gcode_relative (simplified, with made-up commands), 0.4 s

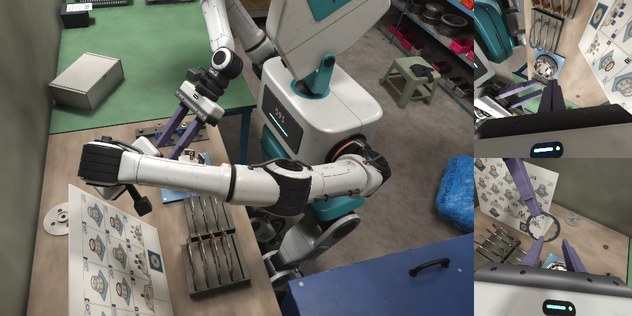R 452 -31 217, 70 19 -69, 25 -97 -2, 48. L 516 45 236, -31 -51 -80, 87 19 -45, 1. Base. Camera 565 572 855, -31 -59 -74, -91 41 5

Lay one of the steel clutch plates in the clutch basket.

T1 G91 G1 X7.8 Y18.6 Z-0.9 A0.2 B-5.0 C2.4 S48.4
T2 G91 G1 X-1.8 Y-3.7 Z-8.6 A-7.7 B8.0 C7.7 S0.0
